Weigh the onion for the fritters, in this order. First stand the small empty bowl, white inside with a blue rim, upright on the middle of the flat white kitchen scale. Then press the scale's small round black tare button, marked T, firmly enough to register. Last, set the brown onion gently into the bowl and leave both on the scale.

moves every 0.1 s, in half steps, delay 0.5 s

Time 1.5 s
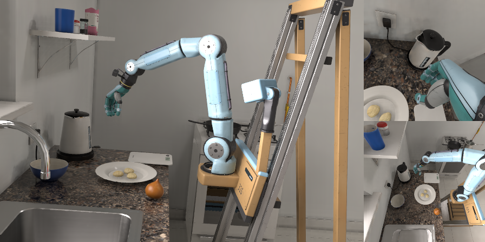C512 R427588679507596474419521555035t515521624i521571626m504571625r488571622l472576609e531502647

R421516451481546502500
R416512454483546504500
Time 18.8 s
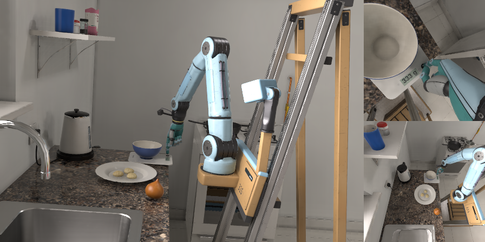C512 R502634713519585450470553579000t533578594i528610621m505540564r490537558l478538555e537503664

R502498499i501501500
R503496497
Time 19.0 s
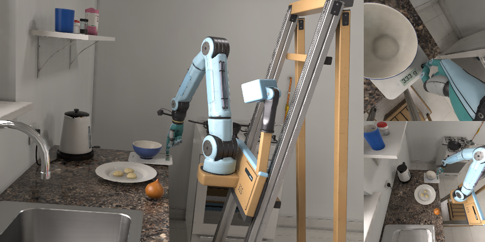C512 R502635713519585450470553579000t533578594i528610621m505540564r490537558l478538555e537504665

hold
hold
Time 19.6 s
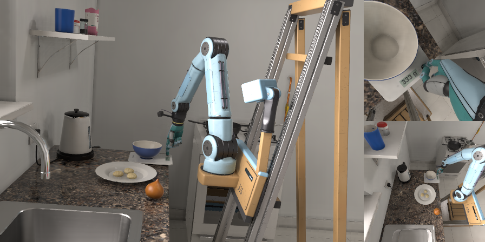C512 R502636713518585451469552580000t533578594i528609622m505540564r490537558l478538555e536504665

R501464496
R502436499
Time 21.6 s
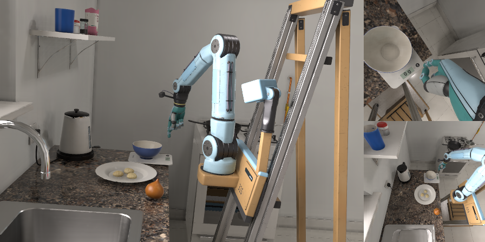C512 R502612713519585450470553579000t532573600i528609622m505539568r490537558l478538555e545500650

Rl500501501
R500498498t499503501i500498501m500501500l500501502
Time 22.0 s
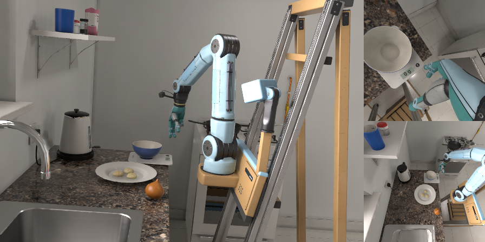C512 R502612713519585450470553579090t518495625i524606624m506594626r490539565l479538558e545500650

R475494451506500501500t500502500m500499500
R464490428508500502500i500499500
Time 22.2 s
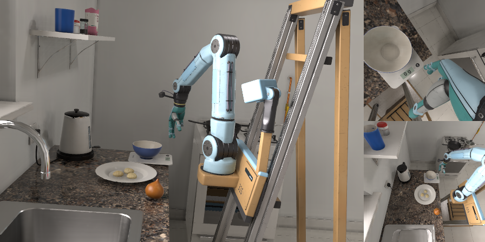C512 R502612713519585450470553579096t515488623i524606624m506603625r490540566l479538558e545500650

R451488404511500505500i500499500
R444488390513498505500t500499500
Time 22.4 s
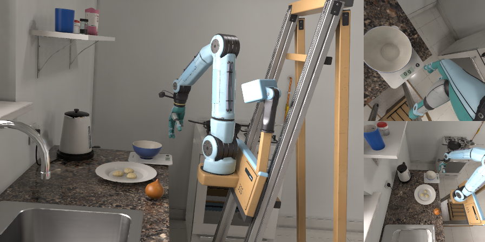C512 R502612713519585450470553579096t515490624i524605625m506604625r490540566l479538559e545500650

R442488381515498506500
R443490376513500505500
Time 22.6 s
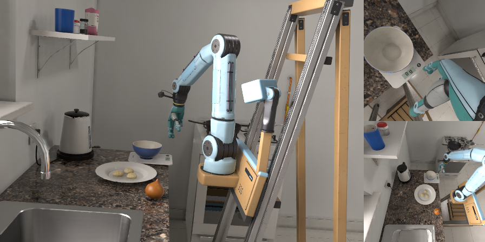C512 R501611711519585451470552579093t515493625i524602625m506601626r490540566l478539559e545500649

R448492373515500508500m500499500
R450494371515500508500e536508436
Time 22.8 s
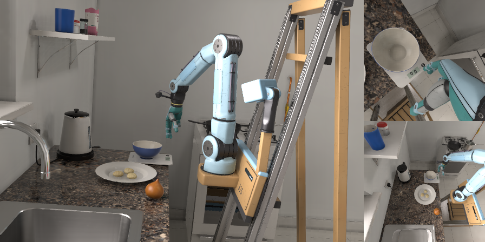C512 R498611705518586453469550581093t515493624i524601625m506602625r490540566l478539559e547500645

R455494370515498508500
R461498368515500508500
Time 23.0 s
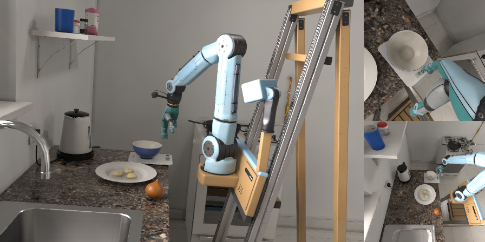C512 R492610696517589457468546583094t515492624i524601625m506602625r490540566l478539559e550500639

R468500367517500508500
R472502364517500508500
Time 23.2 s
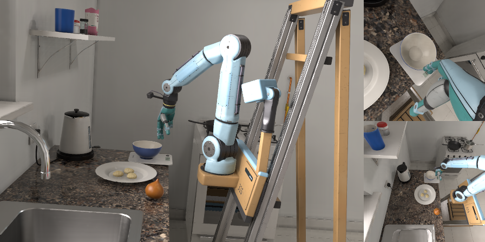C512 R487609685516591461467542585094t515492624i524601625m506602625r490540566l478539559e553500634

R479504363517498506500e528508470
R487508363515498506500e523504491
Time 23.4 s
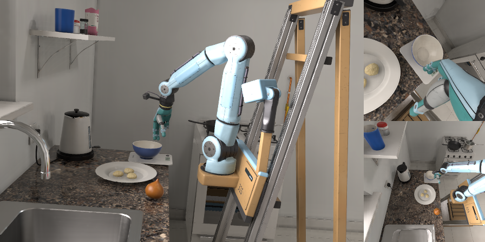C512 R483609675514593465466537586094t515493624i524601625m506601625r490540566l478539559e557500628

R495512363515498508500e513498515
R504514363515500508500e498492536
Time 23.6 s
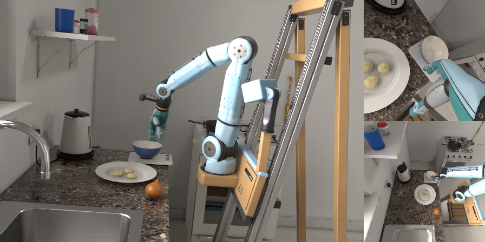C512 R480609664512595470466533588093t515493624i524601625m506601625r490540566l478539559e560501623

R512518363515500508500e476488550
R520520365513500507500e450486554
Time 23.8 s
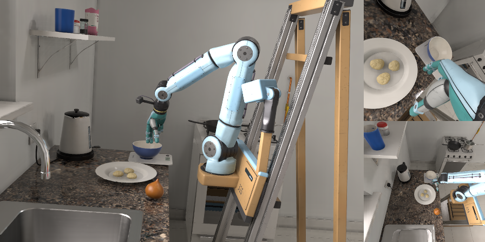C512 R477609653510596475465527590093t515493624i524601625m506601625r490540566l478539559e562502619

R529524369513500507500
R538526375513500505500
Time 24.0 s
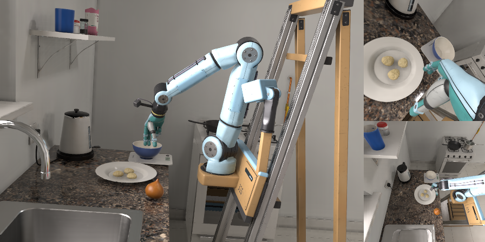C512 R476610641509598480464522591093t515493624i524601625m506601625r490540566l478539559e564503617

R539524388511500505500
R535522403507500504500
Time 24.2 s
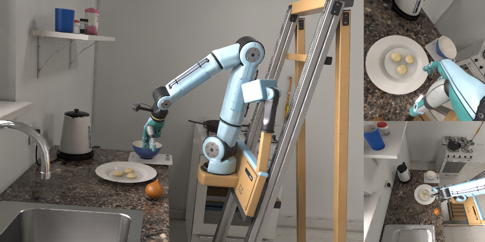C512 R476612630507599484463517591093t515493624i524601625m506601625r490540566l478539559e565503619

R530518427505500503500
R523514448
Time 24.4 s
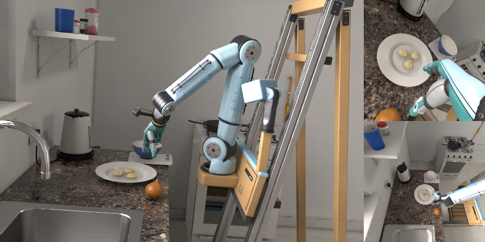C512 R478613619505599489463512592093t515493624i524601625m506601625r490540566l478539559e562501624

R513508470502500500500
R508504485
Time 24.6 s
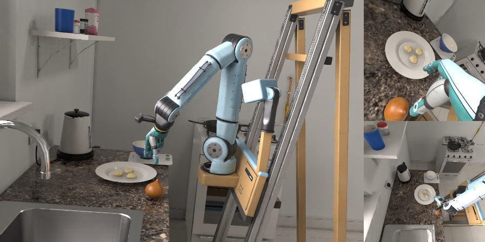C512 R481616609503600493463507592093t515493624i524601625m506601625r490540566l478539559e554500628

hold
hold
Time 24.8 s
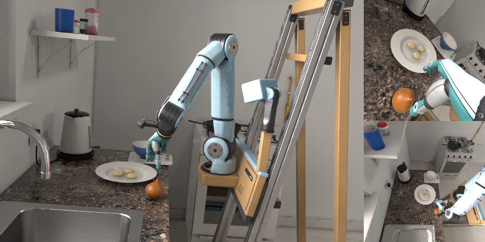C512 R484618600501600496462504593093t515493624i524601625m506601625r490540566l478539559e535501636

hold
R500512500t500501500i500498500m500498500
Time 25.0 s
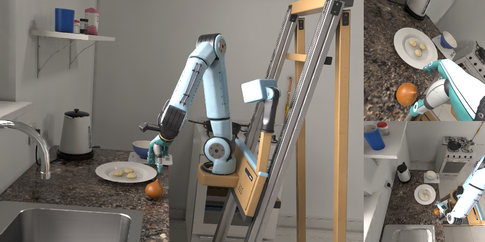C512 R485619597501600497462503593093t515493624i524601625m506601625r490540566l478539559e530502636

R500530500t500502500m500499500
R500558500t500509502i500495501m500495500r500500499l500500499
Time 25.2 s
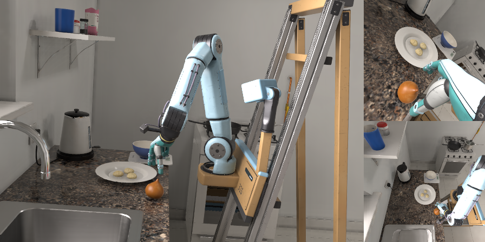C512 R486619596501600497462503593093t515493624i524601625m506601625r490540566l478539559e527502637

R502578499t500502500i500499500m500498500r500500501l501500500e387540490
R502586500t500506501i500496500m500496500r500500499e391544476
R502582500t500496499i500501500m500501500r500500501e417538462
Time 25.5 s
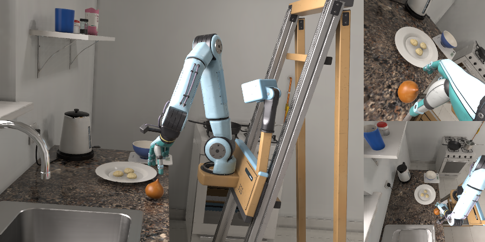C512 R486619596501600497462503593093t515493624i524601625m506601625r490540566l478539559e526502637

R502566500t500497499e448526459
R502548499t500497499i500499500m500498500e469518464
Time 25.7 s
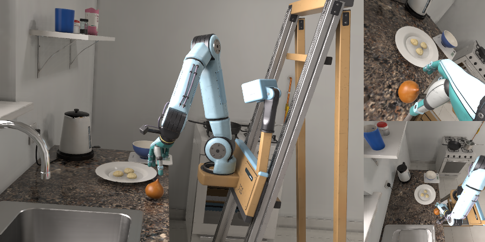C512 R486621596501600497463503593091t515494624i523599625m506600625r490540566l478539559e523503637

R502528500t500503499i500494499m500493500
R502516500t500507500i500491500m500490500
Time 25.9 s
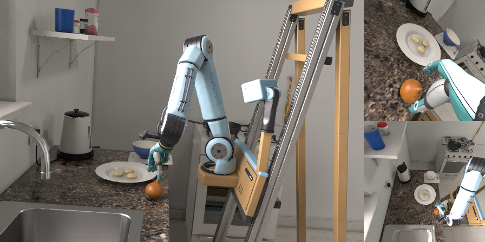C512 R486627596501600497462503593084t515498626i523597626m506597625r490540566l478539559e514506636

Rt500510500i500490500m500489500
Rt500511500i500489500m500489500e510496492
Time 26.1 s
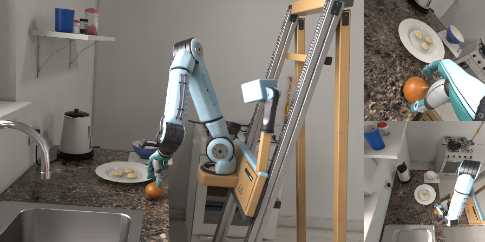C512 R486634596501600497462503593082t515499625i523596626m506596625r490540566l479539559e506510633

Rt500512500i500491500m500501500
Rt500504500i500500499m500499500e519490488
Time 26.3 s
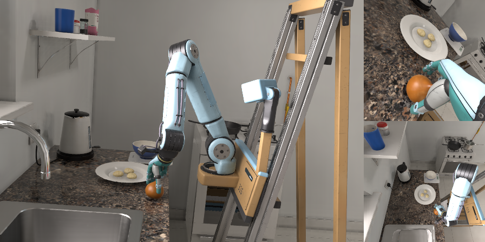C512 R486639596501600497462503593087t515496625i523597626m506597625r490540566l479539559e503512630

Rt501512500i500497500m500494499r500500498l500501498
Rt501520499i499492500m500488498r500500497l500500497
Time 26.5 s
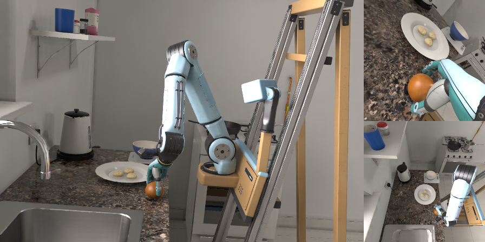C512 R486641596501600497462503593074t515501624i523590625m506589625r490540566l479539559e501513628

Rt501522499i499489500m500488498
Rt501524498i499488499m500486498r500500497l501500497
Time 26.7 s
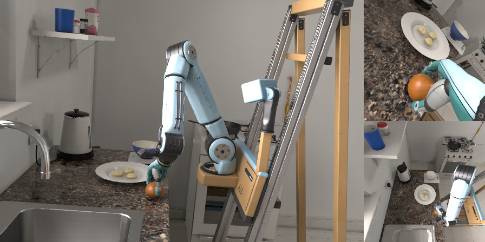C512 R486642596501600497462503593067t515504624i524586626m506586625r490540566l479539559e502513628

Rr500500497
Rr500500497l501501498
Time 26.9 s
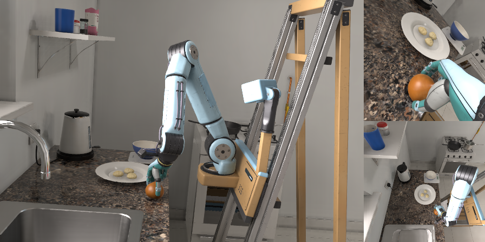C512 R486642596501600497462503593067t515504624i524586625m506588625r490540566l479539559e503512627

R501492502r500500497l500500498
R501478506
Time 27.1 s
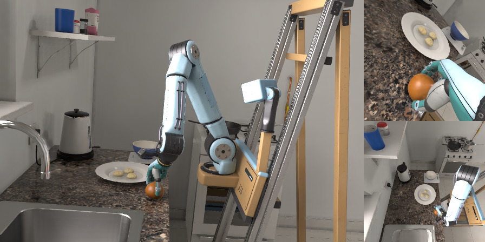C512 R486642596501600497462503593065t515506624i524585625m506586625r490540564l479539557e504511627

R498454516500502500500r500500497l500500498
R496426528500506500500
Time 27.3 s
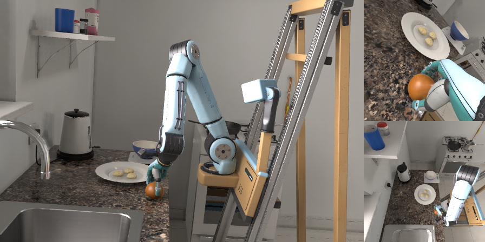C512 R486642596501600497462503593065t515506624i524585625m506586625r490540563l479539556e504511627

R492402543500512500500
R488390559500518500500r499501499l500501499
